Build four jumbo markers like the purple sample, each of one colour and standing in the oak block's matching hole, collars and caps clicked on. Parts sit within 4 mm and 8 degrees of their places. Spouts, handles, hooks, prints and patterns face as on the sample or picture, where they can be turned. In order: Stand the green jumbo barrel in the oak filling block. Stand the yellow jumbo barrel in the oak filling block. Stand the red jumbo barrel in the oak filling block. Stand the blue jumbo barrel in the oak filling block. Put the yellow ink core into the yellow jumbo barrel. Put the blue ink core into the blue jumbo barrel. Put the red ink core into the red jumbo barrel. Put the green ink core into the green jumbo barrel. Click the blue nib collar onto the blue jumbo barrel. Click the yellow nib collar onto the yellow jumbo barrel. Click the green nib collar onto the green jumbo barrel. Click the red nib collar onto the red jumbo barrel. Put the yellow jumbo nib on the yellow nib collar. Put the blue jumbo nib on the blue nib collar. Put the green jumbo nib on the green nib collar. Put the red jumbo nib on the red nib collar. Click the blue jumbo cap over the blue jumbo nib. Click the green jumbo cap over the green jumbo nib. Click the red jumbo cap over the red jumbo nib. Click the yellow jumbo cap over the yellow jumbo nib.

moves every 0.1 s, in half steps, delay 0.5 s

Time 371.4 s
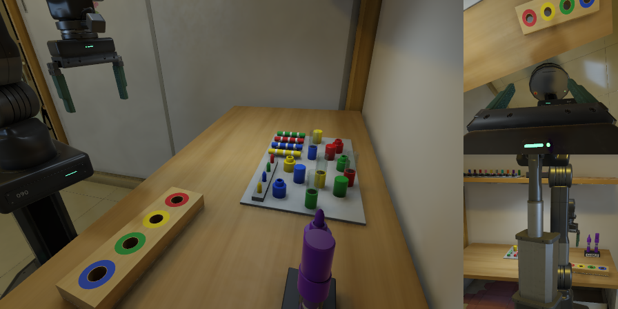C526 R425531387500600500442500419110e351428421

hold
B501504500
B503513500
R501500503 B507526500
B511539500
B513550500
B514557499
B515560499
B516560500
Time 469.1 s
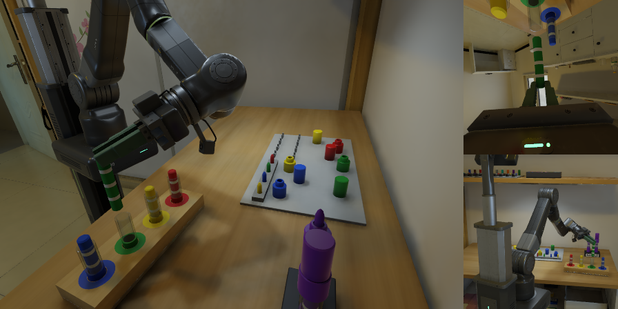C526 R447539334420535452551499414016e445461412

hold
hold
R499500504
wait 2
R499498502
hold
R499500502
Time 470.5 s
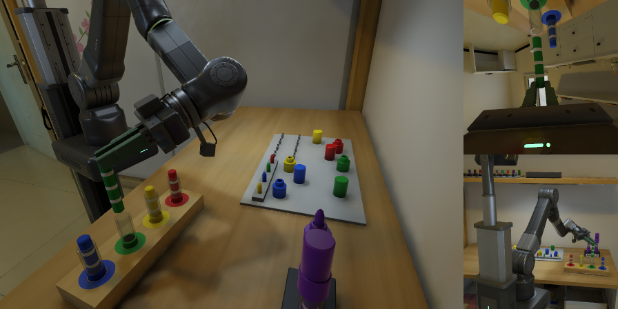C526 R448540334420535452551500414016e445462412

R499560502
R499558502
R499548502
R499538502
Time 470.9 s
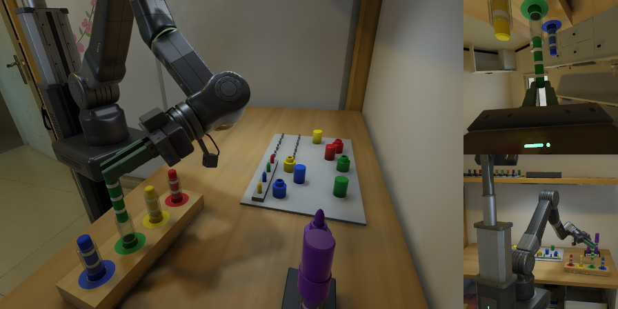C526 R448546334419534452551501414016e448465410

R499524502
R497514501
hold
hold
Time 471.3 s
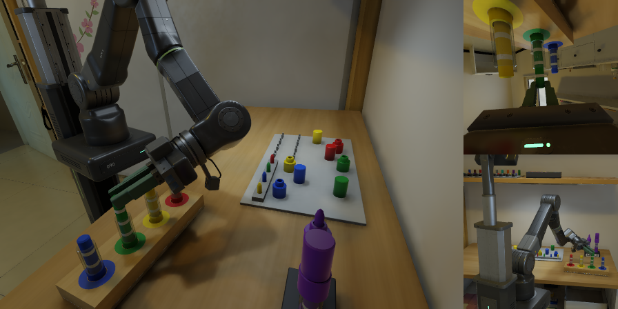C526 R448559334419534452551501414016e452472407

hold
R500498500498500499514
hold
R499500502500500500500
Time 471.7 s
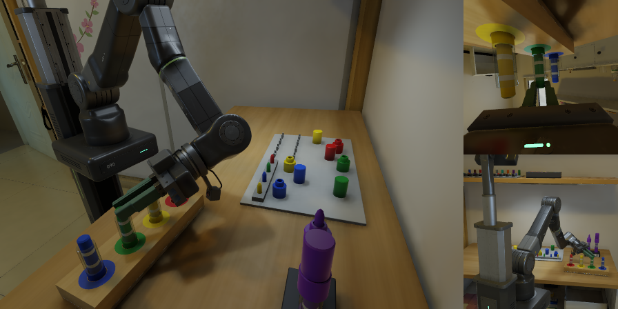C526 R448564334419534452551501414016e454476405

hold
R499498502
hold
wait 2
R497480501
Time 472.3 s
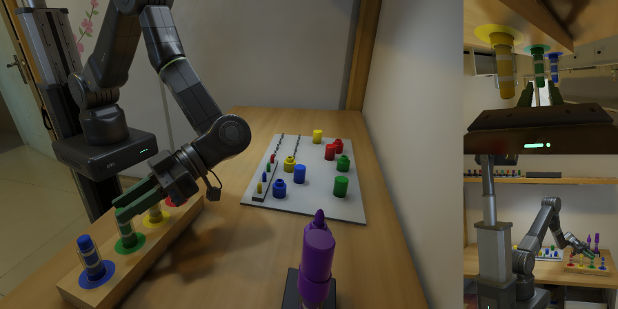C526 R448564334419534452551500414030e454476405

R501458503501500498520
R509438510502504490500
R524430517504506482500
R548438531507510475500
R568458542508512471500
R576480547509512469500
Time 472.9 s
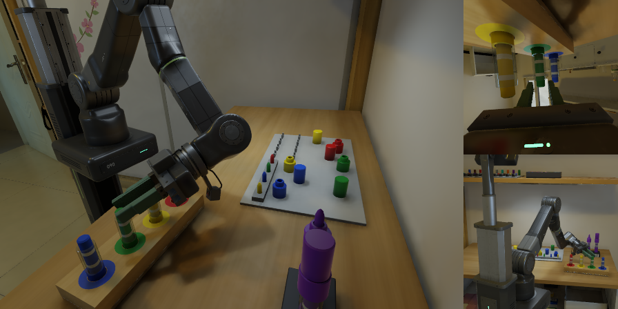C526 R448563334419534452551500414030e453475405

R576494547510512467500
R573504544510514467500
R570510543508514467500
R568516542509512465500
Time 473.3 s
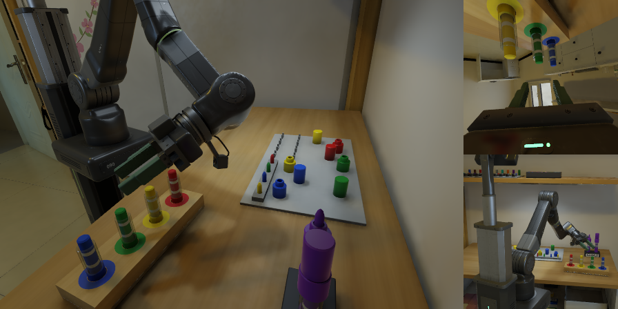C526 R454550337422545457547497412050e449465412

R566518541511512466500
R566520539511514466500
R566522539510514467500
R566522539508512467500
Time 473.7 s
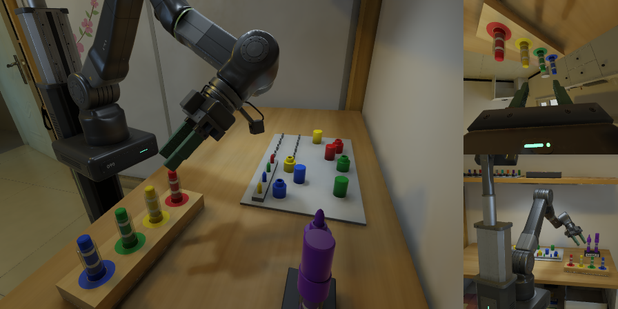C526 R470547347431565468538493408050e451463418

R566526539509512465500
R568528540511512466500
R570530541511512466500
R574534542510514467500
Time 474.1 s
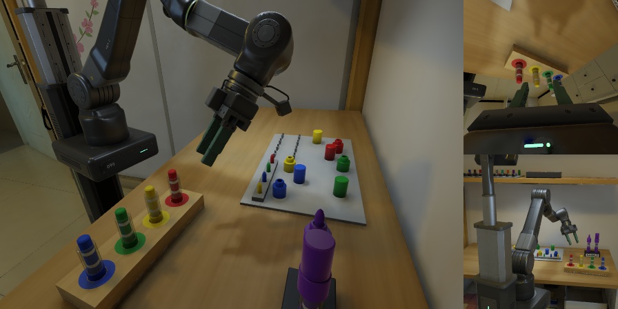C526 R485552356448582479527492404050e453463421

R576538543510514467500
R575546540507510469500
R567548538506508472500
R545542527505506481500
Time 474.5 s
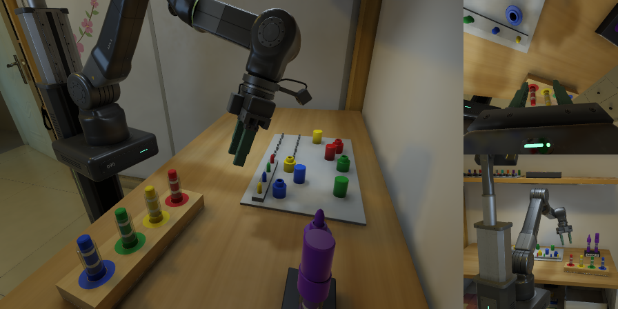C526 R500557364468594489516493401050e454463424

R524534515504504489500
R509522505
R499514502
R497508501
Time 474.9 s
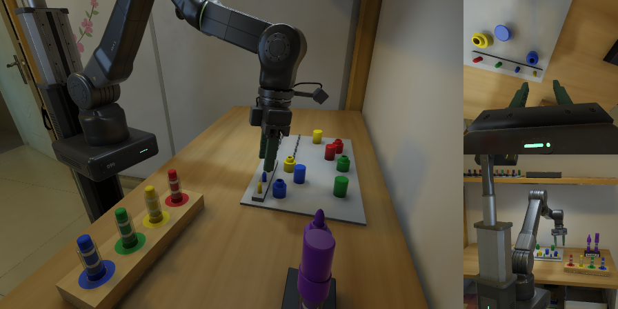C526 R517566373490599497505497400050e457465425

R497506501
hold
R498502499
hold
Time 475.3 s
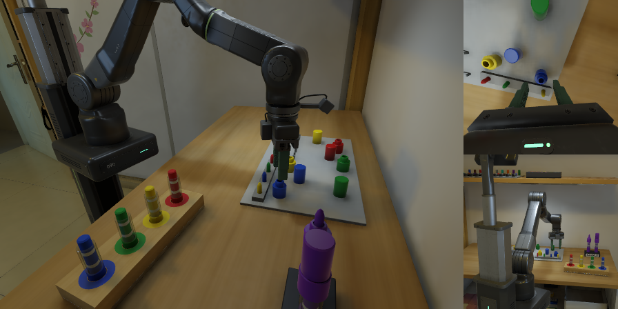C526 R524574377499600500502500400050e460468425

hold
hold
hold
R497510501
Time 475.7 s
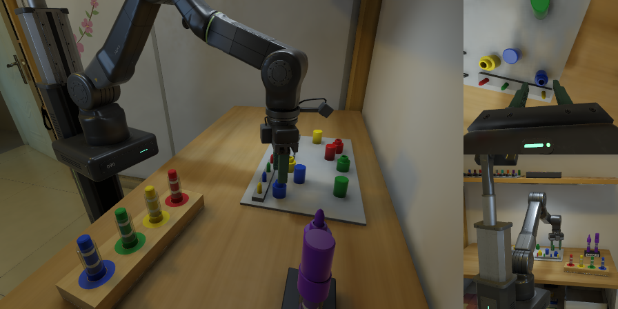C526 R524576377500600500502500400050e460469425

R497526501501502498500
R498540499
R500544500
R499538502
R497524501
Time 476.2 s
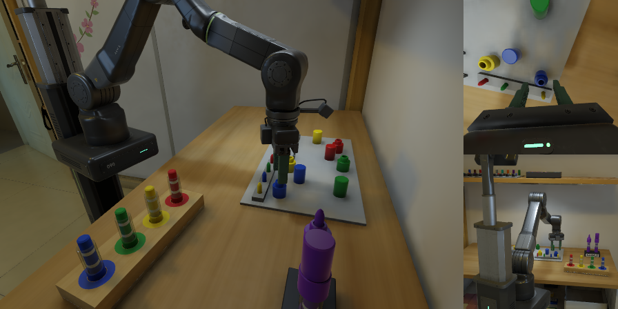C526 R524576377500600500502500400050e461469425

R498510499
R498504499
hold
R497498501498500499470
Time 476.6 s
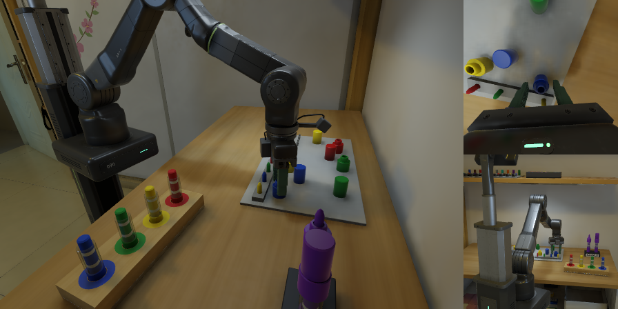C526 R524585377500600500501500400050e463473424

hold
R499498502500500500500
hold
R498498499
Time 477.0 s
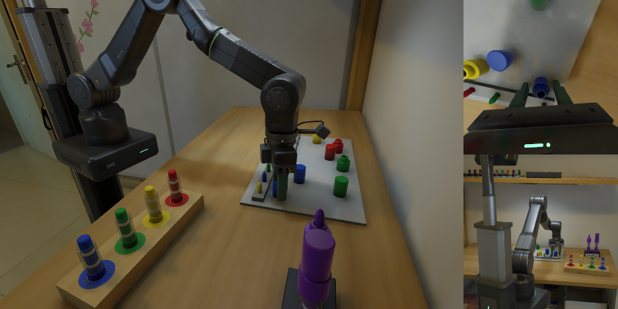C526 R524587377500600500501500400050e464474423

hold
hold
hold
R497478501
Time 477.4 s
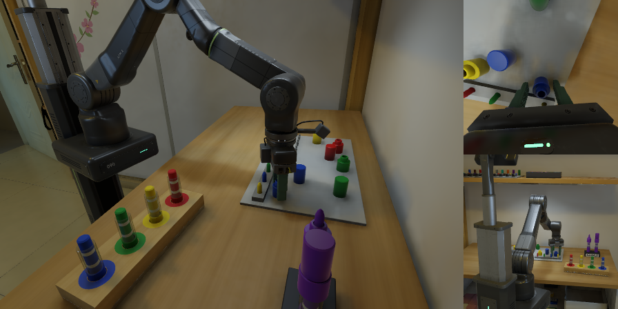C526 R524587377500600500501500400040e464474423

R492456497
R478432485
R461420473
R442420460
R429432450
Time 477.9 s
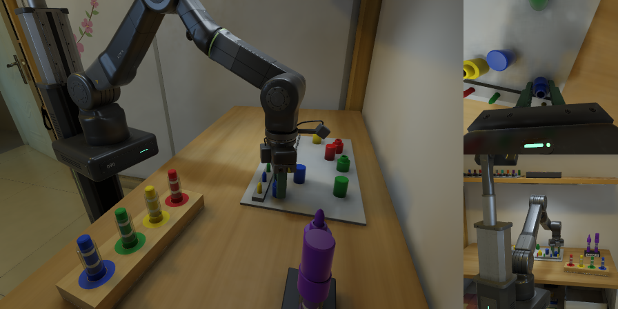C526 R524587377500600500501500400032e464474423

R420444445
R416452444
R415458441
R414464438
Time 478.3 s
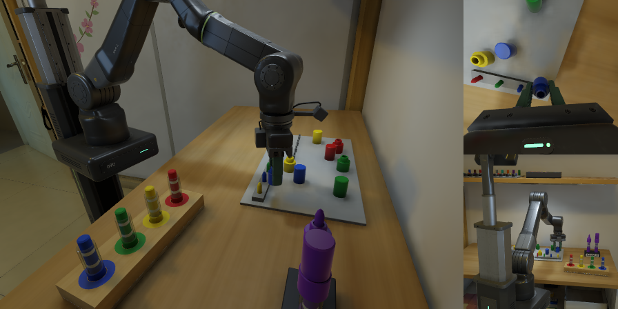C526 R520575374501600500501500400032e458467423

R410470439
R410472439
R410476437
R410480437
